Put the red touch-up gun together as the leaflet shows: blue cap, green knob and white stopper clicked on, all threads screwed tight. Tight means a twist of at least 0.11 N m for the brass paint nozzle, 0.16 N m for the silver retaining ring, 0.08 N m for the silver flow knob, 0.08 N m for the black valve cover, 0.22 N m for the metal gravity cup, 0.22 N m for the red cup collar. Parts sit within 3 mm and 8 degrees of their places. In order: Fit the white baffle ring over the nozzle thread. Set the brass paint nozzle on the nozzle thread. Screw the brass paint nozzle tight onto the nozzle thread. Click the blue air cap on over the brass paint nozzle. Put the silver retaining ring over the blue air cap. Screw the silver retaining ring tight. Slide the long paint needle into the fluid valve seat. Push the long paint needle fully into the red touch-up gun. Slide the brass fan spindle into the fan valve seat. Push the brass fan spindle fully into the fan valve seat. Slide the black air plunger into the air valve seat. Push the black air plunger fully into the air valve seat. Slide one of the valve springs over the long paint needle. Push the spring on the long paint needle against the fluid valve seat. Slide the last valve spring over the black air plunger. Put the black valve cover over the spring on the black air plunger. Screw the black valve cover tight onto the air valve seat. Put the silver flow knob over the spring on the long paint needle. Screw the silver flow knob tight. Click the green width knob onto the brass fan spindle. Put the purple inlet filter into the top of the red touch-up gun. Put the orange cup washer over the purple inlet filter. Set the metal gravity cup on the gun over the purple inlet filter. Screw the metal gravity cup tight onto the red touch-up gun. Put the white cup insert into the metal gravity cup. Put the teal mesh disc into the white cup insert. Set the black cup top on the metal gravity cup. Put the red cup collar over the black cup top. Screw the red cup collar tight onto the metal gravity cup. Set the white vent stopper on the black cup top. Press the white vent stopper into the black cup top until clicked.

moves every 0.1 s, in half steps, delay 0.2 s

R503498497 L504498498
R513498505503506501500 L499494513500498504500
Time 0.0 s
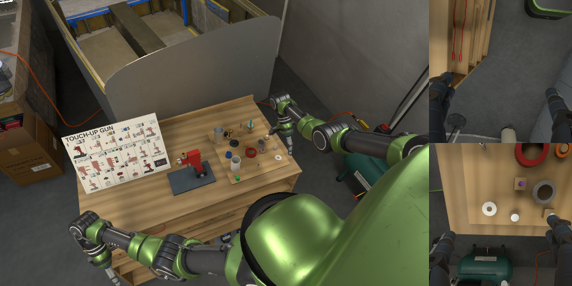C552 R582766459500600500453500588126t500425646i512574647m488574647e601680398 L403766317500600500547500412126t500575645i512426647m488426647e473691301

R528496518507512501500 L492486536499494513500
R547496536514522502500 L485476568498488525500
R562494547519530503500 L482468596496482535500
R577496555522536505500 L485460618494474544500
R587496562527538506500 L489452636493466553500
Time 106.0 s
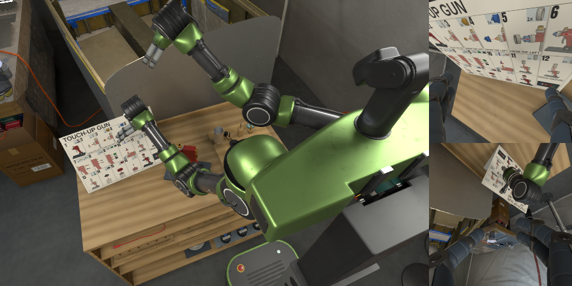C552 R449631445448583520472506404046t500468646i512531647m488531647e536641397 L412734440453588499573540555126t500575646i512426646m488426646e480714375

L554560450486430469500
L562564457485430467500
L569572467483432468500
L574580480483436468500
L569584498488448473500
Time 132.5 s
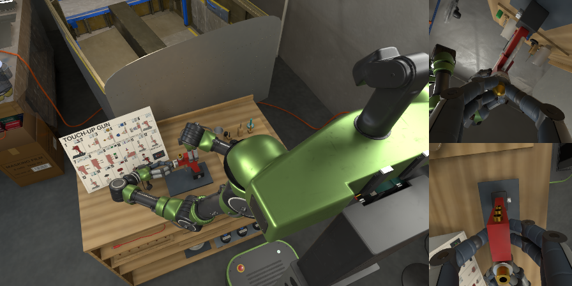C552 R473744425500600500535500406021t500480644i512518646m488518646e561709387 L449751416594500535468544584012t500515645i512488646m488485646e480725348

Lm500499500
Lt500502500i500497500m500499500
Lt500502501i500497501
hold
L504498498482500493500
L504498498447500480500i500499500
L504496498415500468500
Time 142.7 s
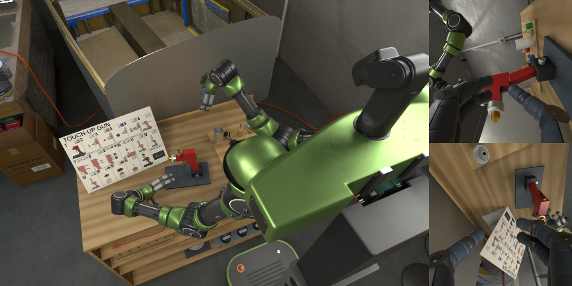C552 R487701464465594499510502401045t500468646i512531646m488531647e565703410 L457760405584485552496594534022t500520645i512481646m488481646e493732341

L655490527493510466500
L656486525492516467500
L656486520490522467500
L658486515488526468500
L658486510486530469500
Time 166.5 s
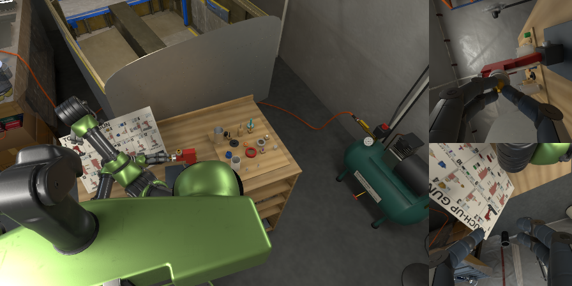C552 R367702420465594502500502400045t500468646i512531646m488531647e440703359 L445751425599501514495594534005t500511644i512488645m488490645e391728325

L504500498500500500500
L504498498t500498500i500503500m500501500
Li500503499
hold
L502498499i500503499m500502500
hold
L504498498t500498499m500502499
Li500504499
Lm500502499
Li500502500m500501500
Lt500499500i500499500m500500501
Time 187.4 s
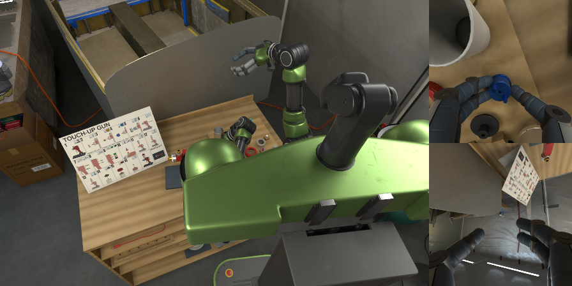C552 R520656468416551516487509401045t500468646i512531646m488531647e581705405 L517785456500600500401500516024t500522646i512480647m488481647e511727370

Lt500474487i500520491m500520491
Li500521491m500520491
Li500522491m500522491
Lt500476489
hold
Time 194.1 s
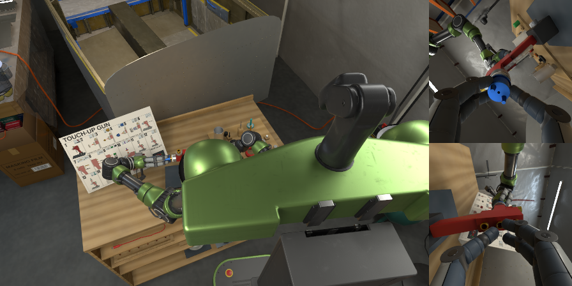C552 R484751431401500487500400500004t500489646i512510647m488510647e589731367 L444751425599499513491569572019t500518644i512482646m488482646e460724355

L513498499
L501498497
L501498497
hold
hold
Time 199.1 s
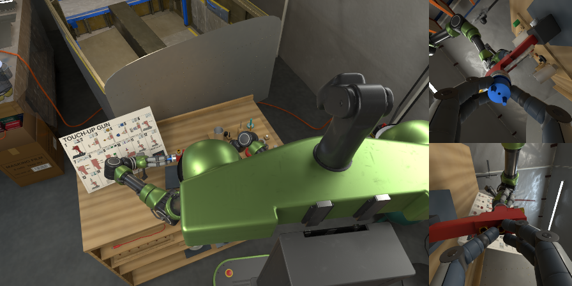C552 R481751430401501487499400500003t500490645i512510646m488509646e588731368 L446751425599500514490568572019t500518643i512482645m488483645e462726354

L527498501
hold
hold
L527498501
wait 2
R503496497 L515498500t500482493i500515495m500514495
R510496498 L505498498t500500501i500501500m500501500
R519496498 L504498498t500501500i500499500m500499500
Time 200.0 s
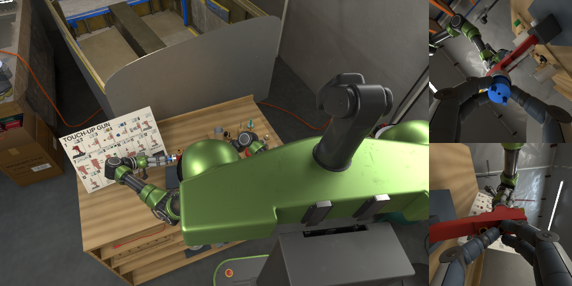C552 R481751430401500487500400500001t500490644i512509645m488508645e588731368 L446751425599499513491568572019t500519643i512482645m488483645e462726354

R527496501 L504498498t500502500i500498500m500498500
R532498503t500502500m500499500 L497498497t500501499
R532498503t500496502i500502501m500502501 L485498496m500499500
R522498501 L478498495
Rt500496502
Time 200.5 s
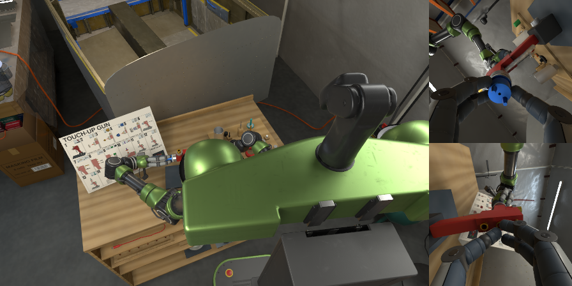C552 R486750431401500487500400500000t500493644i512507645m488508645e590732367 L445751425599499513491568572025t500522643i512480645m488480645e461725355

L492498497
Ri500501501
Lt500500501i500498500m500497500
Lt500503502i500495501m500495501
R518498501 L485498496t500512502i500487501m500487501
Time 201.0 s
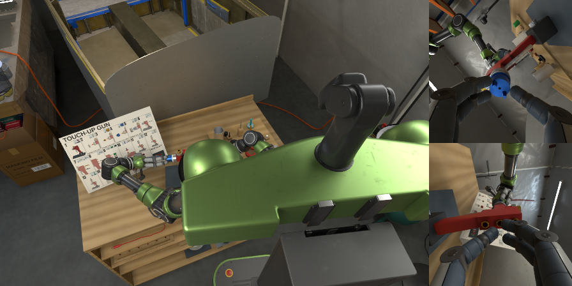C552 R487751431401500487500400500003t500489646i512510647m488509646e591732366 L443751425599499513491568572025t500522643i512479645m488480645e459724355

R538498503 L459498492
R555508491492504501500 L447486500493498494500t500509501
R559524469481508502500 L457470512485498485500m500496500
R544538447470512507500 L494452536471496474500
R524546430466516513500 L533436560458494464500t500501500
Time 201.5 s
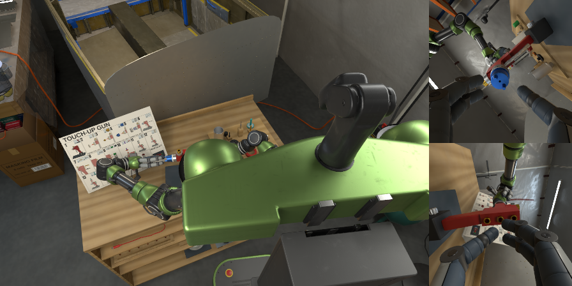C552 R494752430401499489500400504004t500489646i512510647m488509646e594734363 L436749425599497514492571570049t500534646i512467646m488467646e452719358

R502544431471516519500 L564430579445492461500
R489538441481516522500 L579432589438492460500
R488526464490512517500 L585440593433490462500
L589448596430488466500
R499504492 L591458595427488469500
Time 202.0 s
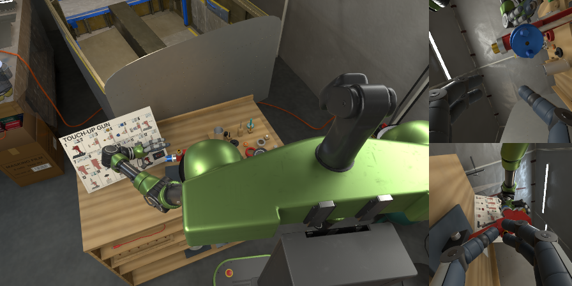C552 R495760418401487501513403521004t500489646i512510647m488509646e601737351 L446736441595478524512591539051t500535646i512467646m488467646e456719365

L594466594427486474500
L595476589426484476500
L596484587426482481500
L596492582425482483500
L597500579425480485500
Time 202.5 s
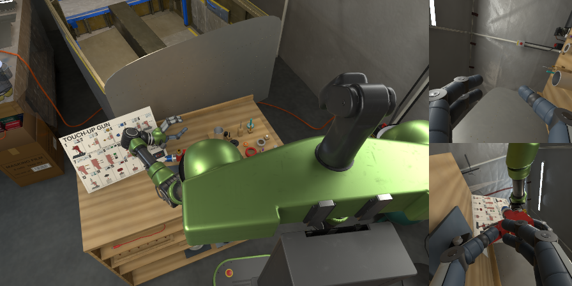C552 R494761418401485502515403521004t500489646i512510647m488509646e601737350 L465729461587479545528595490051t500535646i512467646m488467646e465721370

L596508573424478488500
L595514569426476491500
L593520561426474496500
L593524555427472498500
L593528546426470500500
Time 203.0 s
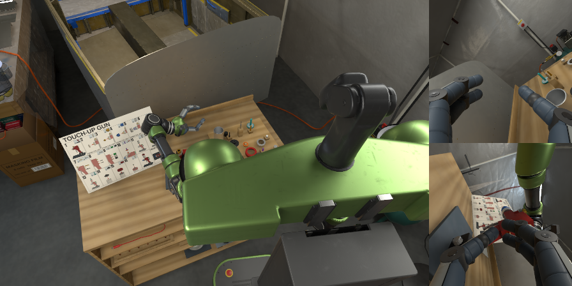C552 R494761418401485502515403521004t500489646i512510647m488509646e601737350 L484732478577502564541575448051t500535646i512467646m488467646e474721374

L592532540426468500500
L590532534429466503500
L587534527430464505500
L585534519431462507500
L584534511431460507500
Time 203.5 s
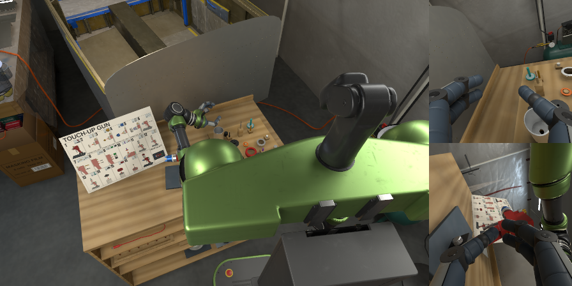C552 R494761418401485502515403521004t500489646i512510647m488509646e601737350 L503739487561539569555543428051t500535646i512467646m488467646e484721378

L585532504433458508500
L584530497436454509500
L585528490437452511500
L586526486439452510500
L588524481441450511500
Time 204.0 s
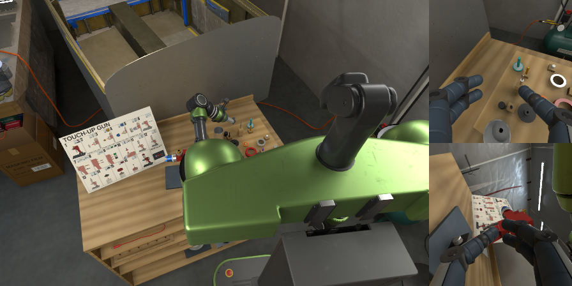C552 R494761418401485502515403521004t500489646i512510647m488509646e601737350 L520747488537573557575512435051t500535646i512467646m488467646e494720382

L590524475441448511500
L594520471444444512500
L599518467446442511500
L605522464448440510500
L611526464451440509500
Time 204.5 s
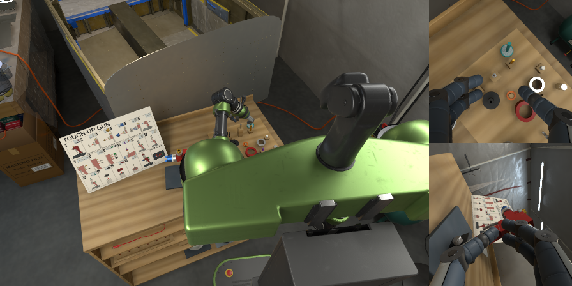C552 R494761418401485502515403521004t500489646i512510647m488509646e601737350 L538753483513594531594498466051t500535646i512467646m488467646e505717387

L612542465455442507500
L608562467461446506500
L581580475472460506500
L550588484485476505500
L520582491
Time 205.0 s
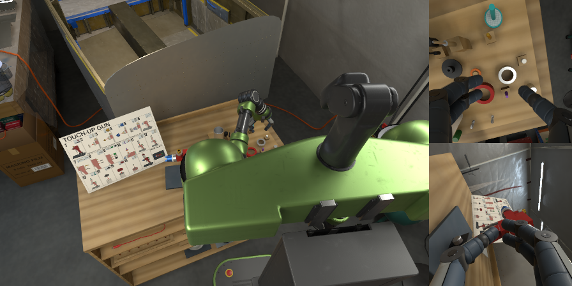C552 R495761418401485502515403521004t500489646i512510647m488509646e601737350 L560764476500600502600499506051t500535646i512467646m488467646e518711390

L505568496
L498544496
hold
L499506498
hold
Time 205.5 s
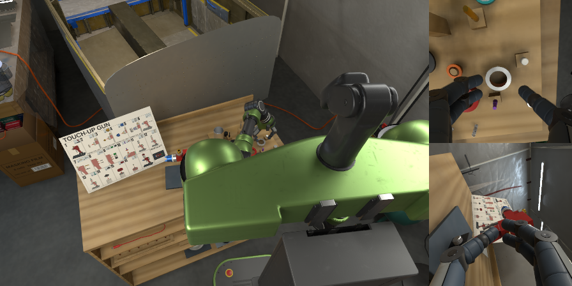C552 R495761418401485502515403521004t500489646i512510647m488509646e601737350 L562777475499600500599501510051t500535646i512467646m488467646e519710391

hold
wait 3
R497500497 L497498497
hold
hold
hold
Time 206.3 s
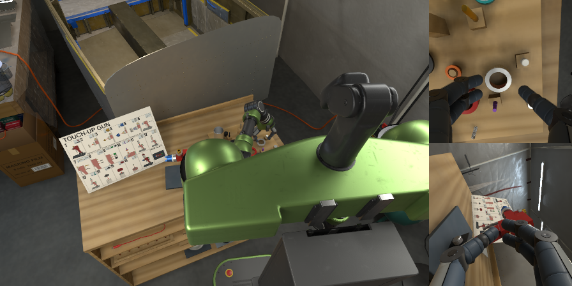C552 R494761417401485502515403521004t500489646i512510647m488509646e601737350 L562777475499600500599501510051t500535646i512467646m488467646e519710391

L498510496
L497520497501500497500
L497530497
L497530499
L499530498
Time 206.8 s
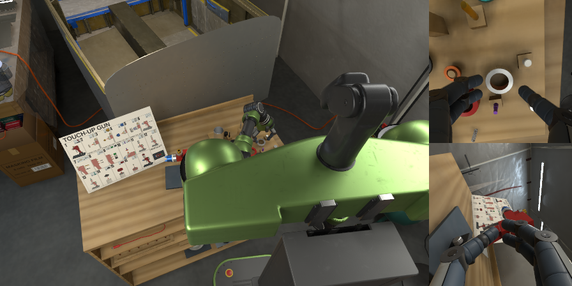C552 R494761417401485502515403521004t500489646i512510647m488509646e601737350 L562780475500600500599500510051t500535646i512467646m488467646e519710391

L499524498
L501520497
L501512497
L501506497
hold
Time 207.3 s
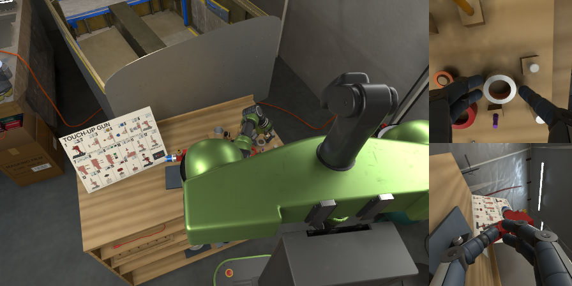C552 R494761417401485502515403521004t500489646i512510647m488509646e601737350 L562785475500600500599499510051t500535646i512467646m488467646e519709393

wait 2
Lt500495500i500505500m500505500
hold
Lt500495500
Lt500495500i500505500m500505500
Lt500495499i500503500m500503500
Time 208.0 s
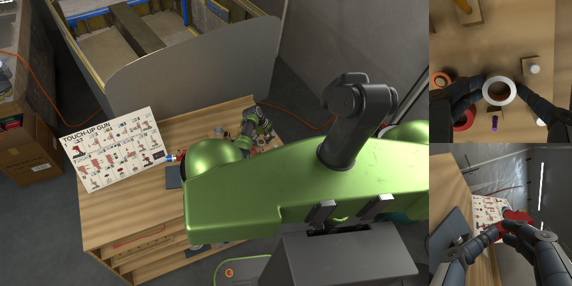C552 R494761417401485502515403521004t500489646i512510647m488509646e601737350 L562786475501600500599499510044t500531646i512470646m488470646e519708393

Lt500490497i500507498m500507498
Lt500485495i500511497m500511497
hold
Lt500486496i500513497m500512497
L499498498m500513497
